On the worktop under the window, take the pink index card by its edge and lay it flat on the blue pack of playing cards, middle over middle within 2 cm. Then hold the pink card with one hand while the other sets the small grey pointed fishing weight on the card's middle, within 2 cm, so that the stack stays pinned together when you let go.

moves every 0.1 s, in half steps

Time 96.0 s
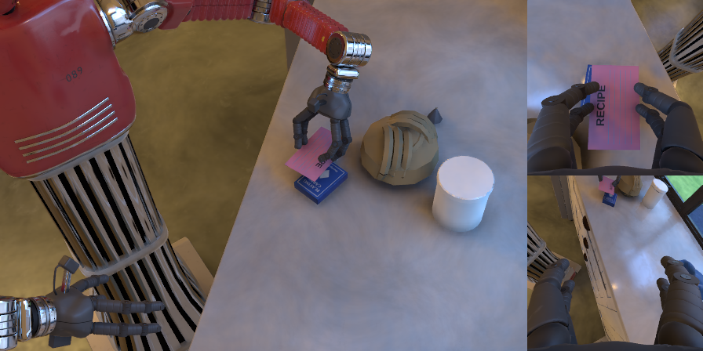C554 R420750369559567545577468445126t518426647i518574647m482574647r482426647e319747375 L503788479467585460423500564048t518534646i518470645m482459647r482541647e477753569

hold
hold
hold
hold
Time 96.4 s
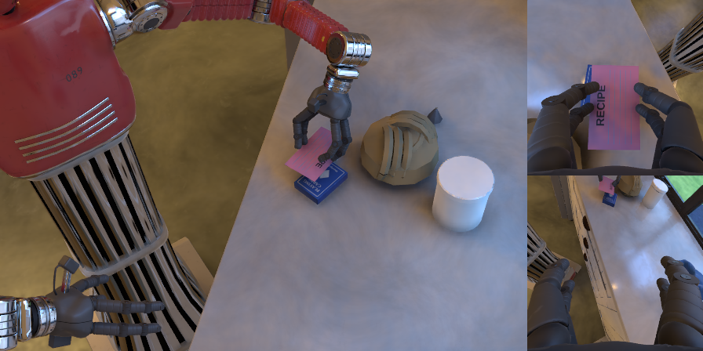C554 R420750369559567545577468445126t518426647i518574647m482574647r482426647e319747375 L503788479467585460423500564048t518534646i518470645m482459647r482541647e477753569

hold
L501502476500504500500e516500481
L502508451500508502500
L504520450498506502500
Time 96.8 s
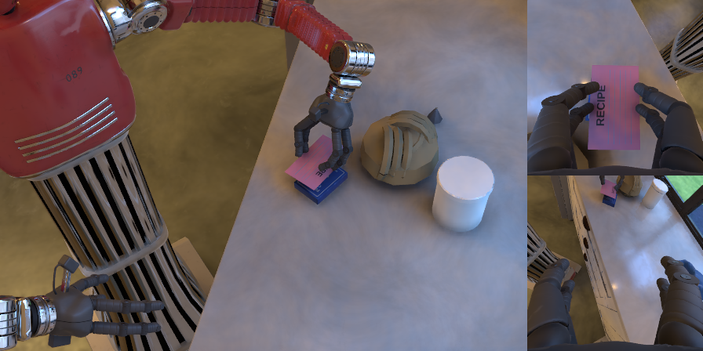C554 R420750369559567545577468445126t518426647i518574647m482574647r482426647e319747375 L504790472464585461425499566048t518534646i518470645m482459647r482541647e481753565

L502530460498504500500
L498530479
L499522494
L500512500500500500500t500502500i500497500m500508499r500492499
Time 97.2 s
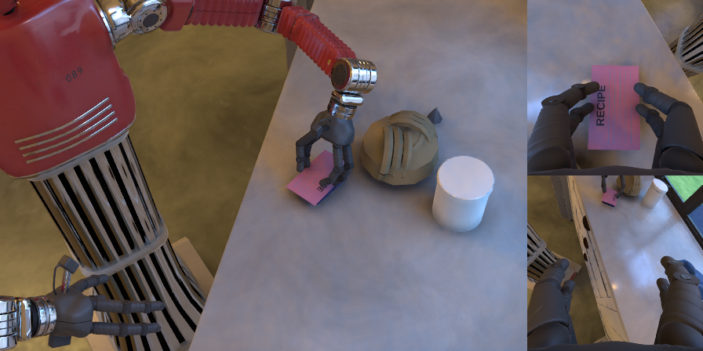C554 R420750369559567545577468445126t518426647i518574647m482574647r482426647e319747375 L504796468464585461426500567048t518534646i518470645m482459647r482541647e483754561

L500502500t500507501i500491501m500501500r500498500
Lt500510501i500487501m500497500r500503500
Li500489501m500496500
Lm500496500r500504500
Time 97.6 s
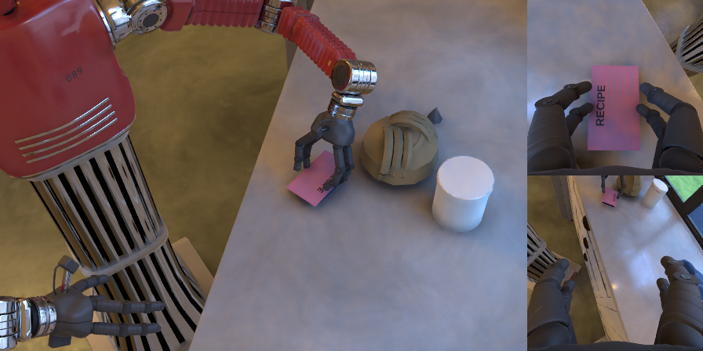C554 R420750369559567545577468445126t518426647i518574647m482574647r482426647e319747375 L504796468464585461426500567070t518543647i518458647m482458647r482542647e483754561

Lm500496500r500504500
Lr500502500
L500496502
L500486502r500499500
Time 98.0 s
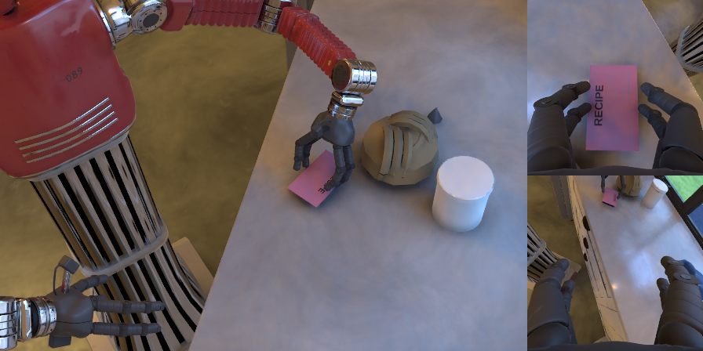C554 R420750369559567545577468445126t518426647i518574647m482574647r482426647e319747375 L504796468464585461426500567072t518544647i518456647m482455647r482545647e483754561

L500474502
L503462505m500501500
L505456507
L506462509
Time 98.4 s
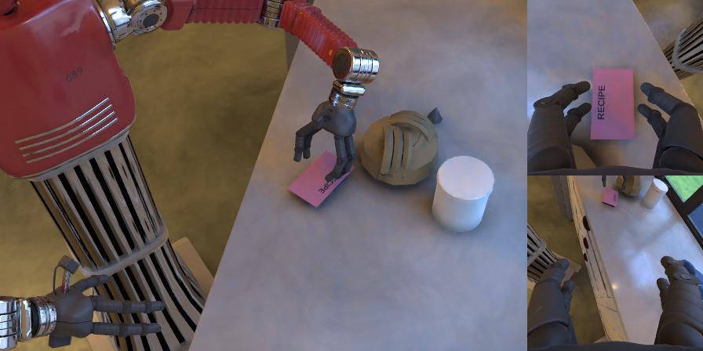C554 R420750369559567545577468445126t518426647i518574647m482574647r482426647e319747375 L505788469464585461426500567072t518544647i518456647m482455647r482544647e484751562

L506472509
hold
L500494502
hold
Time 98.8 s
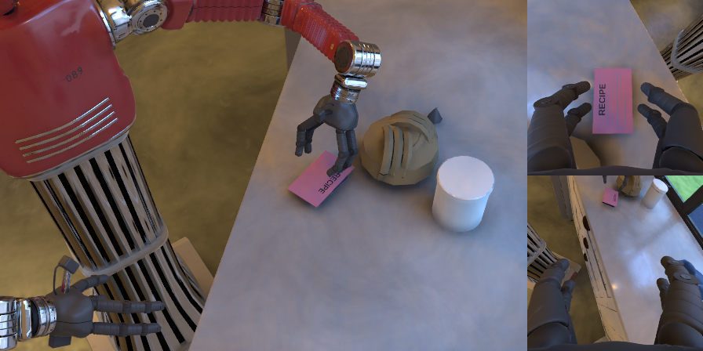C554 R420750369559567545577468445126t518426647i518574647m482574647r482426647e319747375 L505786470464585461426500567072t518544647i518456647m482455647r482544647e485750562

hold
Li500499500
Lt500505501i500495501m500496501r500504501
Lt500514502i500486502m500487502r500514502
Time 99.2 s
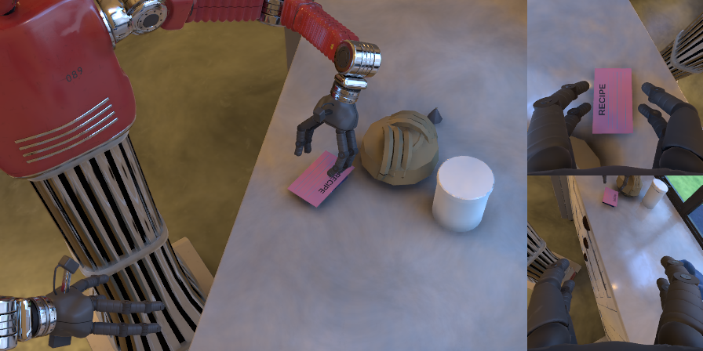C554 R420750369559567545577468445126t518426647i518574647m482574647r482426647e319747375 L505786470464585461426500567078t518547647i518453647m482453647r482547647e485750562

Lt500523501i500477501m500477501r500523501
Lt500521500i500476499m500476499r500524499
Lt500515498r500516498
Li500492498
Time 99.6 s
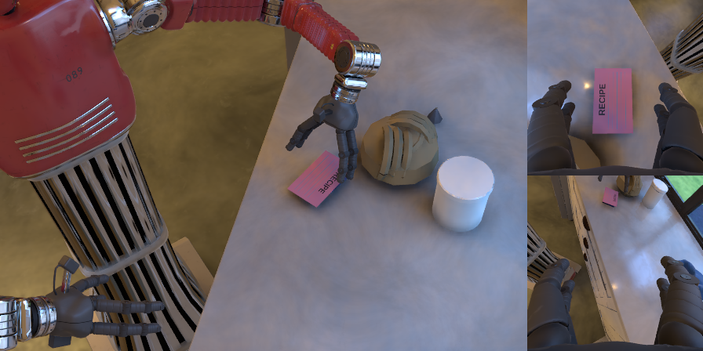C554 R420750369559567545577468445126t518426647i518574647m482574647r482426647e319747375 L505786470464585461426500567126t518571648i518429648m482428647r482571648e485750562

hold
hold
L498488510500488500500t500495500i500501500m500501500r500499500
L496476520502476500500t500490500i500505500m500505500r500495500
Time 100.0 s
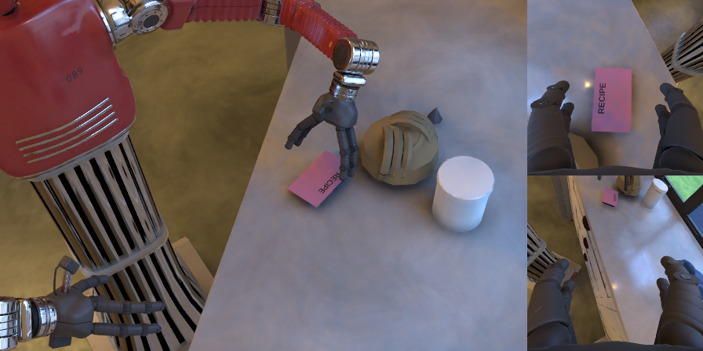C554 R420750369559567545577468445126t518426647i518574647m482574647r482426647e319747375 L505785471467585459422500563126t518570647i518427647m482427647r482572647e484750563

L492464531502462498500t500488500i500508500m500508500r500492500
L491454537505450497500t500491500i500510500m500510500r500491500
L492452541504444499500t500493499i500510499m500510499r500490499
L496452542504440499500t500495499i500510499m500510499r500490499
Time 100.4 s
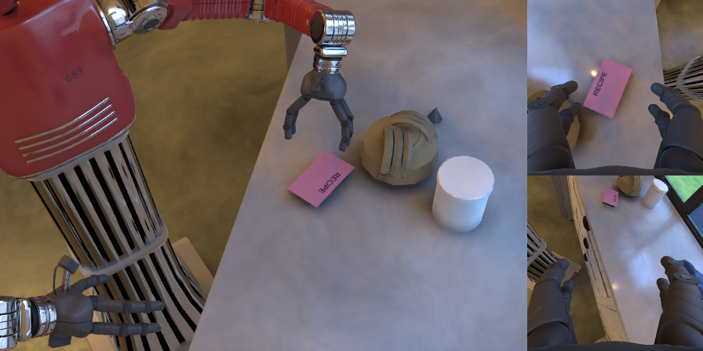C554 R420750369559567545577468445126t518426647i518574647m482574647r482426647e319747375 L504776478482586452406500534105t518559647i518438647m482439647r482562647e475754571

L500458541506438499500t500496500i500510500m500510500r500490500
L506462542506438499500t500495500i500511500m500510500r500490500
L518468544506438501500t500494500i500511500m500511500r500489500
L529476547505440503500t500493500i500512496m500511496r500489496
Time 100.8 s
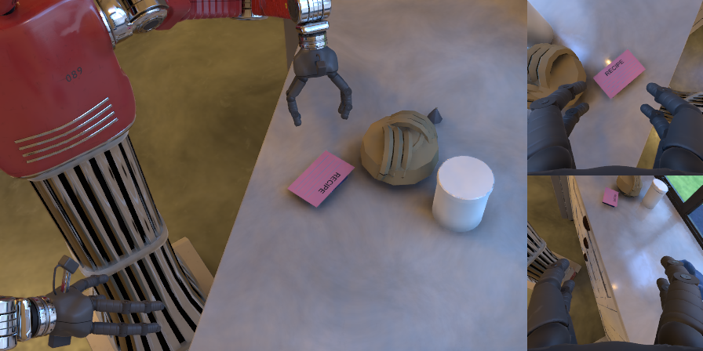C554 R420750369559567545577468445126t518426647i518574647m482574647r482426647e319747375 L508768488508588454402500482082t518551646i518453646m482453647r482547647e468757576

L543484549505440505500t500493500i500511491m500511491r500489491
L553494549505438505500t500492498i500511487m500511487r500489487
L562502549505438505500t500492495i500509488m500510488r500490488
L566506548505440505500t500492491i500504493m500504493r500496493
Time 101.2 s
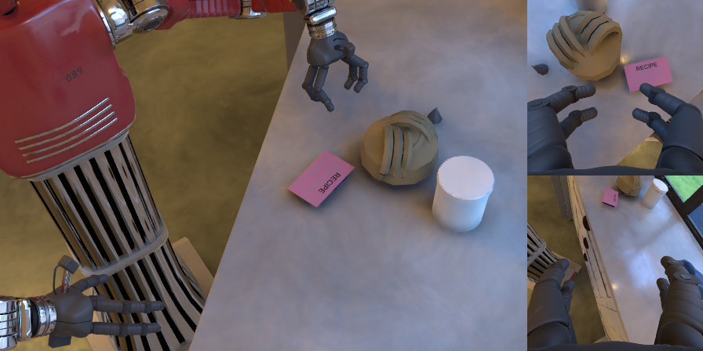C554 R420750369559567545577468445126t518426647i518574647m482574647r482426647e319747375 L519767498522590463417497445059t518542644i518467634m482467634r482533634e467757577

L569508551505438505500t500492489i500503497m500503497r500497497
L569508551505438503500t500492491i500499500m500499500r500501500e512496490
L570506549505438503500t500495500i500504498m500503498r500496498
L568506546504440503500t500504504i500501500m500500499r500500499
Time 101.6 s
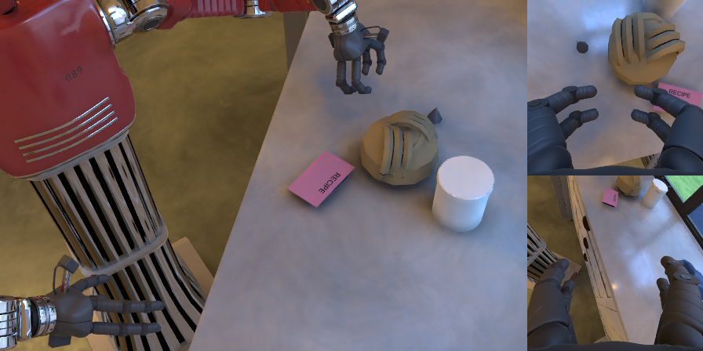C554 R420750369559567545577468445126t518426647i518574647m482574647r482426647e319746375 L537770510533593481456497410047t518532635i518470630m482470630r482530630e470756575

L571508545505438503500t500501499r500499500
L570512538505440505500t500498495m500500501
L568516530503440505500t500496497i500504499m500504499r500496499
L565522521501440504500t500500498i500499500m500500501r500501500
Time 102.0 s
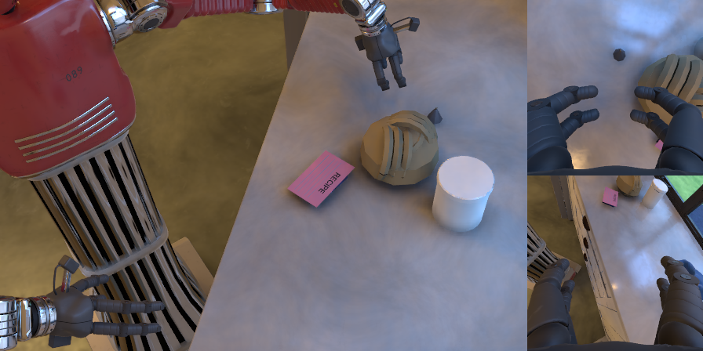C554 R420750369559567545577468445126t518426647i518574647m482574647r482426647e319746375 L552773518533594500501499400045t518532633i518471630m482471630r482529630e477750572

L563524512500438502500t500499498i500499500m500499500r500501500
L562528506499438504500
L559532500499442504500
L556532497497444504500e543468456
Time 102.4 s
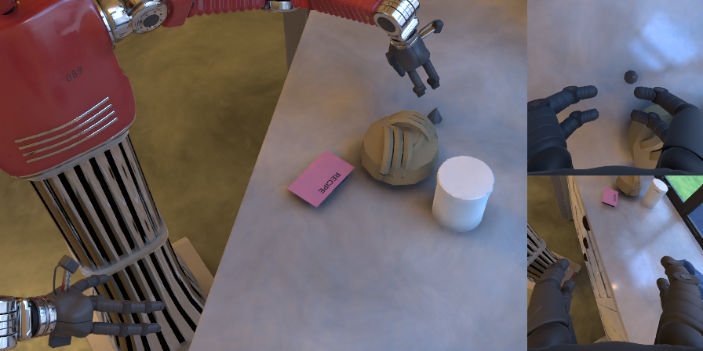C554 R420750369559567545577468445126t518426647i518574647m482574647r482426647e319746375 L566781520527595514545500411046t518531631i518470631m482469631r482530631e487742564

L548528495498452502500e535478456
L538524495498460502500e529482459
L532522494498464502500e527482458
L532526494498466502500e522494453
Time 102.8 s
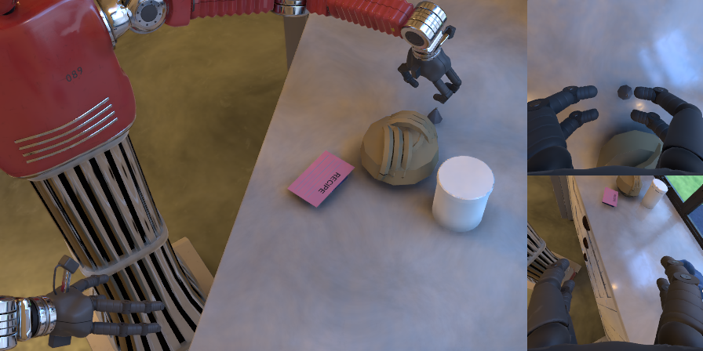C554 R420750369559567545577468445126t518426647i518574647m482574647r482426647e319747375 L573786519520596519569500427046t518531631i518470631m482469631r482530631e494737554

L532534492498468500500
L527536489500470500500
L519530487500478500500
L510516492500488498500
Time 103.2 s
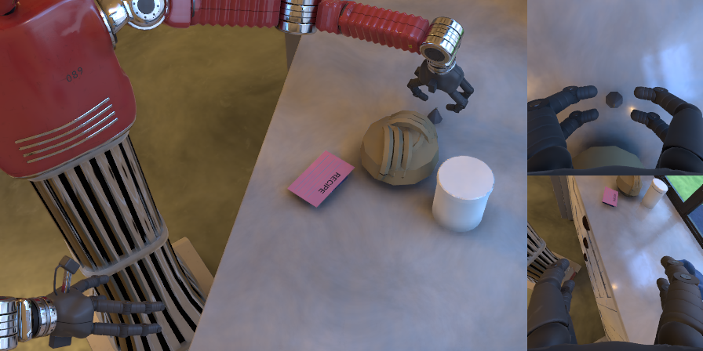C554 R420750369559567545577468445126t518426647i518574647m482574647r482426647e319747375 L579794516515596523583501445046t518531631i518470631m482469631r482530631e498741542

L500506498
hold
hold
hold
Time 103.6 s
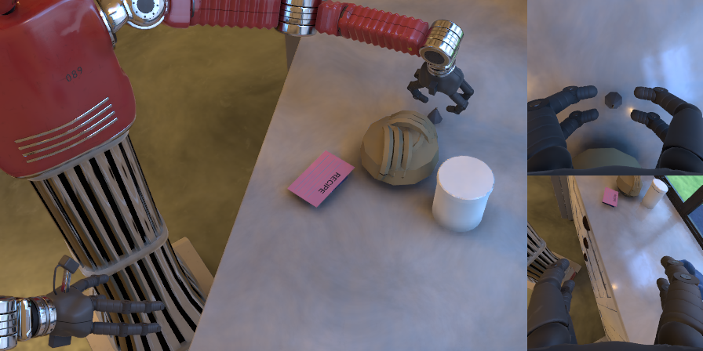C554 R420750369559567545577468445126t518426647i518574647m482574647r482426647e319747375 L579795516515596523584500446046t518531631i518470631m482469631r482530631e498741541

L499514504498502500500
L496532507498504500500
L496542507
L499538504
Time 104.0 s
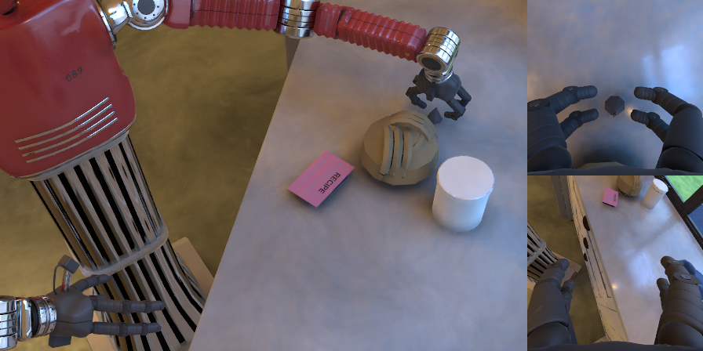C554 R420750369559567545577468445126t518426647i518574647m482574647r482426647e319747375 L579802517516596522583500444046t518531631i518470631m482469631r482530631e497743542

L498530502
L498522500
L498512502
hold
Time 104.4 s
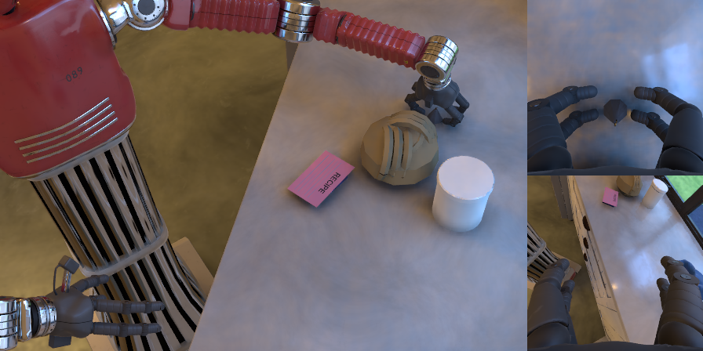C554 R420750369559567545577468445126t518426647i518574647m482574647r482426647e319747375 L579806517516596522583500444046t518531631i518470631m482469631r482530631e496745541

hold
L500496500i500502500m500502500r500498500
Lt500496500i500505500m500505500r500495500
Lt500493500i500508500m500508500r500492500
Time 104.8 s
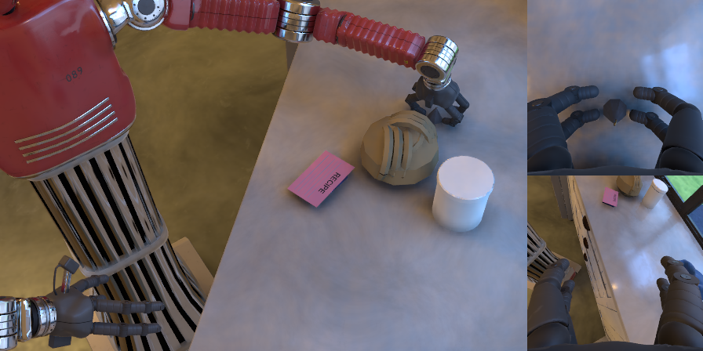C554 R420750369559567545577468445126t518426647i518574647m482574647r482426647e319747375 L579806517516596522583499444040t518529631i518473631m482472631r482527631e496745541

Lt500490500i500510500m500510500r500490500
Lt500490500i500505500m500505500r500495500
Lt500493500i500505500m500505500r500495500
Lt500505499i500501499m500502499r500498499
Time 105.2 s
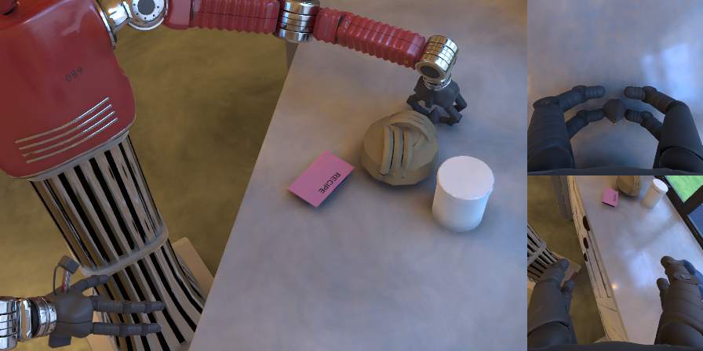C554 R420750369559567545577468445126t518426647i518574647m482574647r482426647e319747375 L579806517516596522583499444022t518518631i518480630m482478631r482522631e496745541

L500498502t500505499i500504498m500506498r500495498
Lt500502498i500506497m500509496r500491496
Li500506497
Lt500498499m500509496r500491496
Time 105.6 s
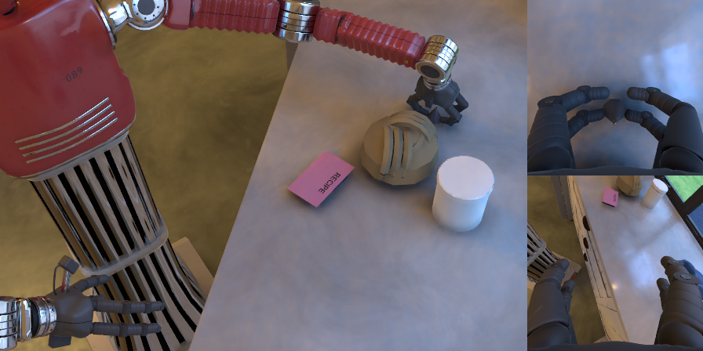C554 R420750369559567545577468445126t518426647i518574647m482574647r482426647e319747375 L579806517516596522583499444020t518522629i518486627m482478631r482522631e496745541

hold
Li500501500
hold
hold
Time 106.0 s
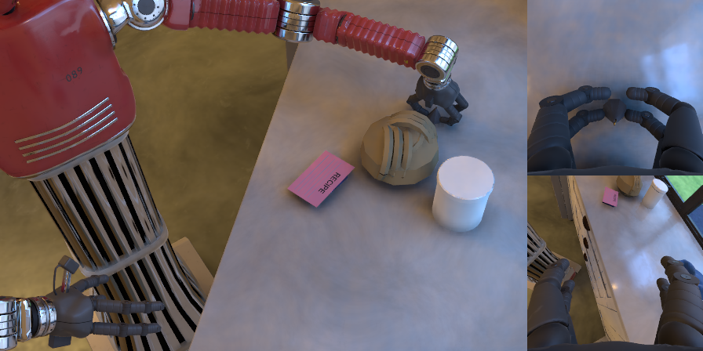C554 R420750369559567545577468445126t518426647i518574647m482574647r482426647e319747375 L579806517516596522583499444018t518521629i518487627m482478631r482522631e496745541

hold
hold
hold
hold
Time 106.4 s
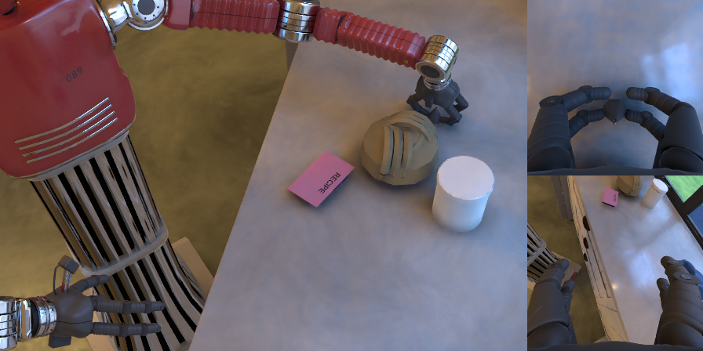C554 R420750369559567545577468445126t518426647i518574647m482574647r482426647e319747375 L579806517516596522583499444018t518521629i518487627m482478631r482522631e496745541

hold
hold
hold
hold
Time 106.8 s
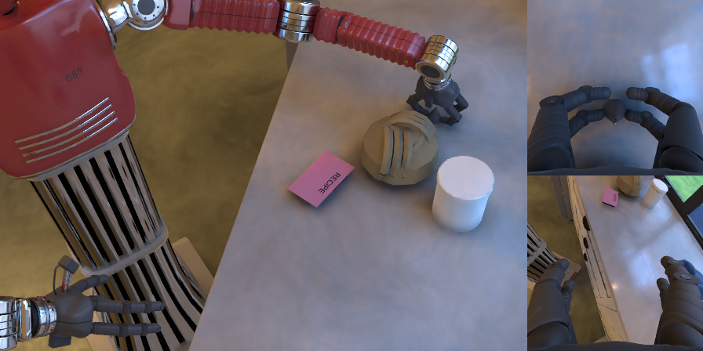C554 R420750369559567545577468445126t518426647i518574647m482574647r482426647e319747375 L579806517516596522583499444018t518521629i518487627m482478631r482522631e496745541

hold
hold
hold
hold
